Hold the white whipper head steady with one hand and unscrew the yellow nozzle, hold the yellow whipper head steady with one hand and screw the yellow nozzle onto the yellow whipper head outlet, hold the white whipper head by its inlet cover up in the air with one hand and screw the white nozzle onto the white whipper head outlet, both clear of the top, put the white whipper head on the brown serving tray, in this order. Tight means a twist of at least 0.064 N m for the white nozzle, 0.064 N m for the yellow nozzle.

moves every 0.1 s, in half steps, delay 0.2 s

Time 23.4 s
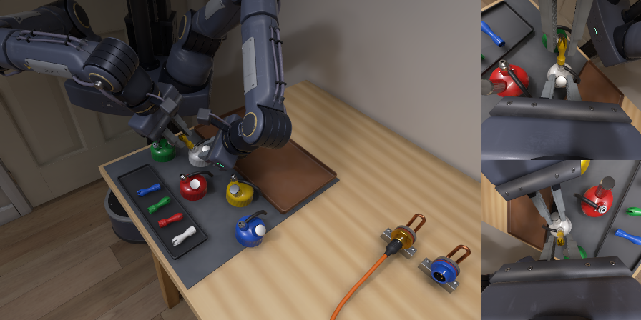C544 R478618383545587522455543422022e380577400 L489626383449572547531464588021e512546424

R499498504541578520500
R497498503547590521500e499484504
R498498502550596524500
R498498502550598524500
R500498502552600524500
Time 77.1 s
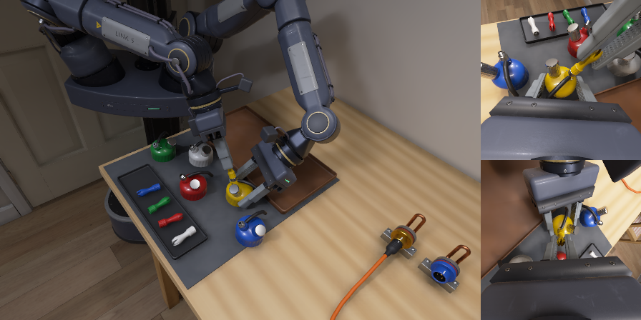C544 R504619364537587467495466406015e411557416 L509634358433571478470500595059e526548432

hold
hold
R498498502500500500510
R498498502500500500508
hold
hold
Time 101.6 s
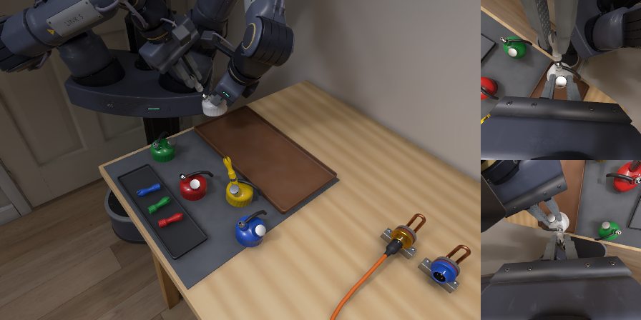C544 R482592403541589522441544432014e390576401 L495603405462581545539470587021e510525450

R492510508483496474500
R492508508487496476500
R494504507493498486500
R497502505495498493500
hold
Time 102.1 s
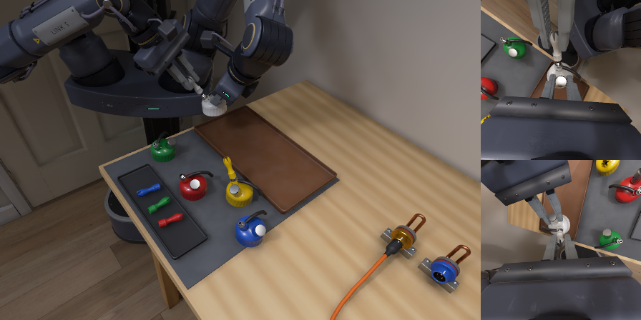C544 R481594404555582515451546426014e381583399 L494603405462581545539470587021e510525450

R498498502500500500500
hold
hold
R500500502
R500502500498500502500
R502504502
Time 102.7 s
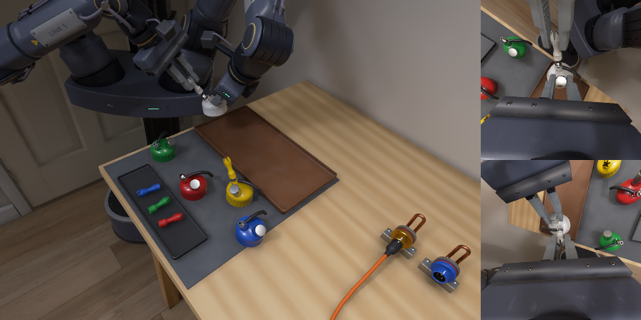C544 R481595404556582514452546425014e379584399 L495603405462581545539470587021e510525450

R503506503
R505506505
R503504503
R502502502
R500502502502504500500e504508499
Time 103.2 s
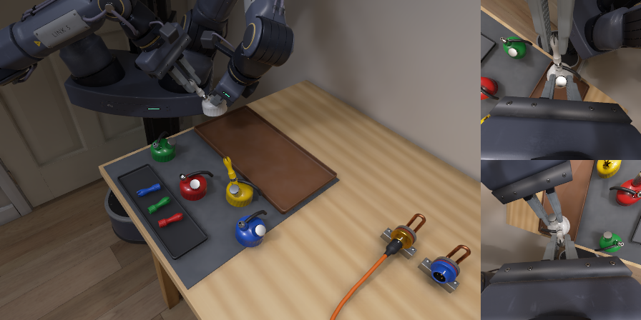C544 R482596404555582513452545424014e380584399 L495603405462581545539470587021e510525450

R499500504516520504500e506502499
R497500503531542509500
R498500502546564513500e498488502
R500500502558580517500e500492502
R500500502565590519500
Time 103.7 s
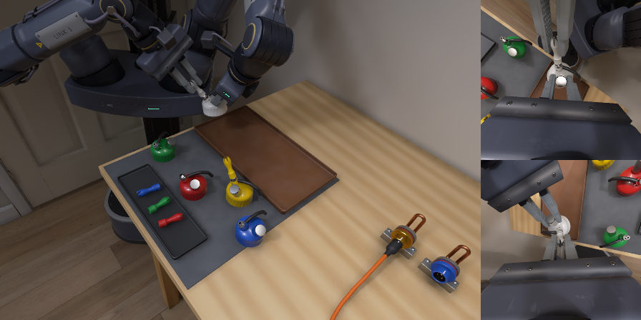C544 R482597404555582514440551438014e380584399 L495603405462581545539470587021e510525450

R499500504567592519500e491488502
R497500503564590517500
R498500502563590519500e489490502
R500500502565590519500
R500500502565590519500
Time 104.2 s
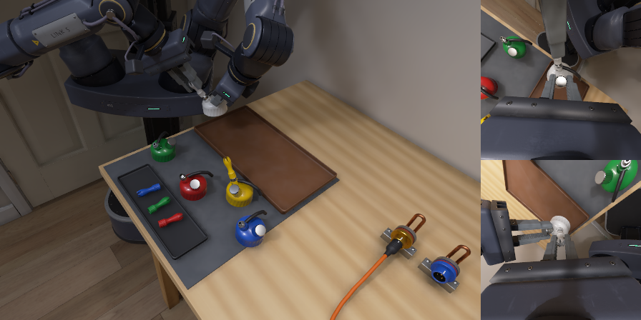C544 R482597405555582518418549530014e379580399 L495603405462581545539470587021e510525450

R500500502565592519500e487486503
R499500504564590517500
R500500502566590517500
R500500502565590519500e486476507
R500498502565590519500
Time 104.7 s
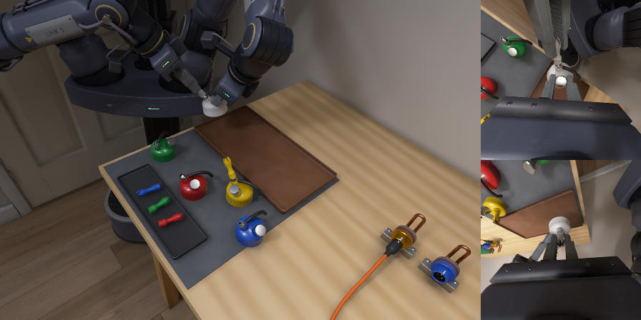C544 R482597405558579520471497596014e375576400 L495603405462581545539470587021e510525450

R500500502567592519500
R500500502565592519500e483468512
R499500504565592519500
R499500504566592517500
R500500502566590517500e494460517
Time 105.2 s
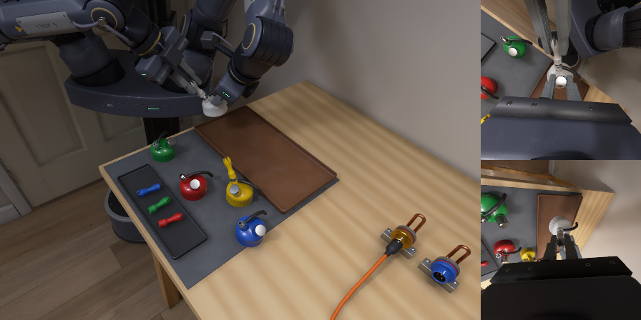C544 R482597405561577518550445567014e371568403 L495603405462581545539470587021e510525450

R500500502565590519500
R500500502567592519500e503458521
R500500502565590519500
R500500502565590519500
R500498502563590519500e510456527
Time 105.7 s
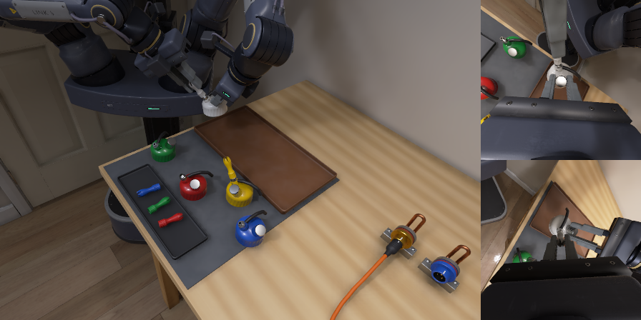C544 R482597405561578514578444471014e369557408 L495603405462581545539470587021e510525450

R500500502565592519500
R500500502566592517500
R500500502564590517500
R500500502554576516500e521460534
R500500502539556511500e523460536
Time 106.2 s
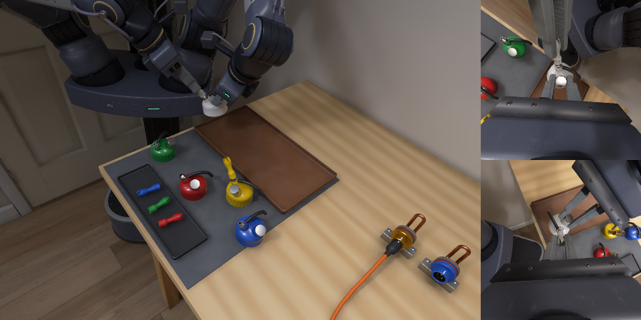C544 R482597404559580512527495404014e372545416 L495603405462581545539470587021e510525450

R500498502521532507500
R500498502508512502500
hold
hold
R500500502498498500510
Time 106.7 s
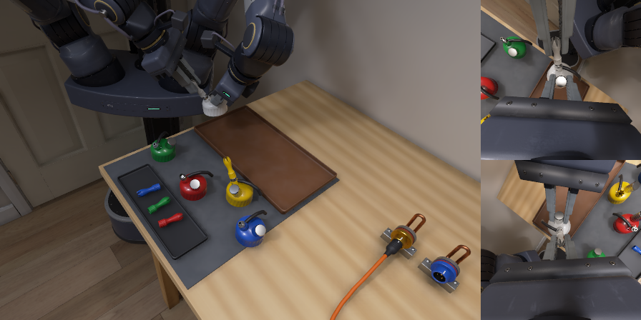C544 R482597404556582513484526405014e376537422 L495603405462581545539470587021e510525450

R500500502498498500508
hold
hold
hold
hold
R497498503486482497500e503492507
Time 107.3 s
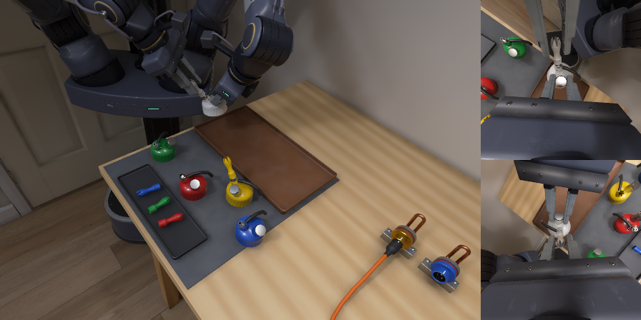C544 R483597404557581513484526405022e376538422 L494603405462581545539470587021e510525450

R497498503465452492500
R497496503449426488500
R498500502442414487500
R498498500438410484500
R498498502436406483500
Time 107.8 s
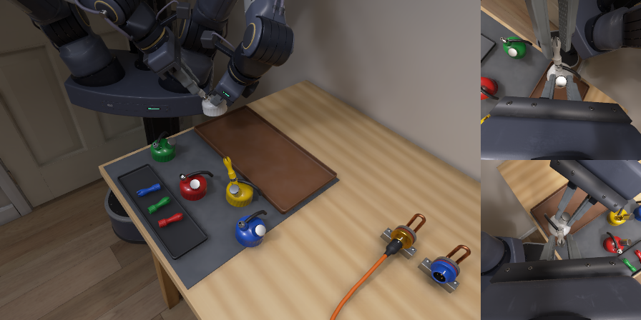C544 R482597405557581513523499403022e375538421 L494603405462581545539470587021e510525450

R498498502436408483500e489538469
R499498504436410483500
R497498503436408483500
R497498503434406485500e494542472
R498498502436408483500
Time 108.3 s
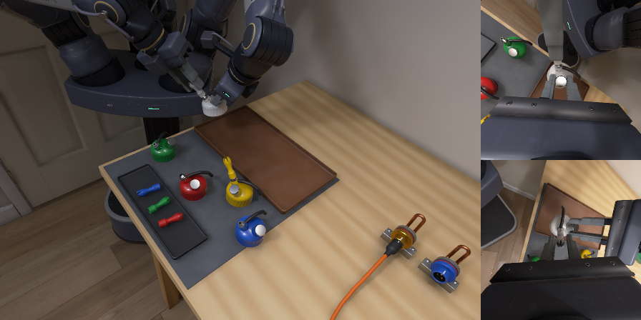C544 R483597405558580513579449466022e372547414 L494603405462581545539470587021e510525450

R498500502434408483500
R498498502434408483500e501542478
R499498504436410483500
R500498502436410483500
R498498502434408483500e504538481
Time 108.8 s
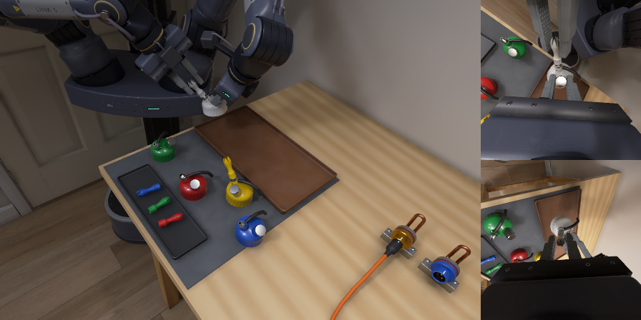C544 R482597405558580514557447563022e371557408 L494603405462581545539470587021e510525450

R498498502434408483500
R498500502434408483500
R498500502434408483500e509538486
R498498502434410483500
R498498502433408481500
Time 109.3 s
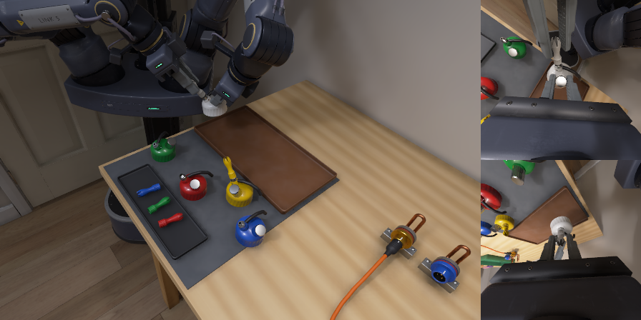C544 R482597404558580515479497598022e372566403 L494603405462581545539470587021e510525450

R499498504435408481500e509534490
R499500504437414481500
R500498502438416482500
R498498502454438487500e505520495
R498498502477470495500
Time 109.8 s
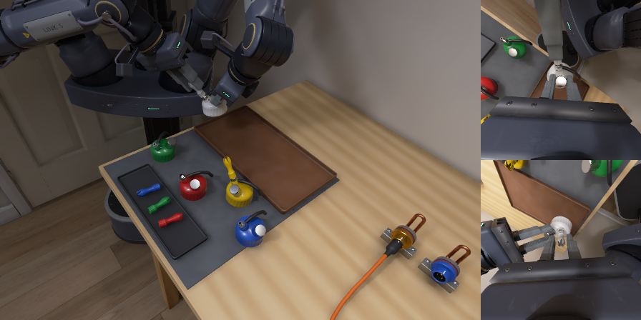C544 R482597405559579516422550538022e374575400 L495603405462581545539470587021e510525450

R497498503494492499500
hold
R498498502500500500478
hold
hold
hold
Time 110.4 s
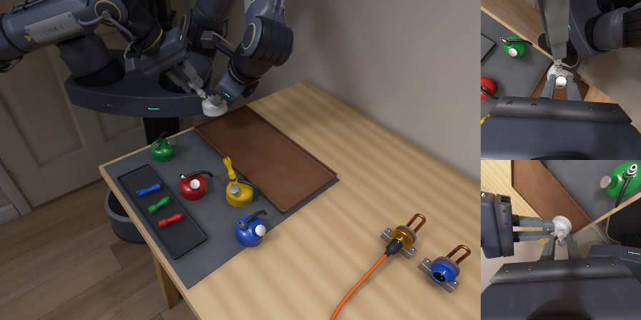C544 R482597404558580516419557513022e375578400 L495603405462581545539470587021e510525450

hold
hold
R499500504506508501500
R499500504518524504500
R499498504535546508500e498494502
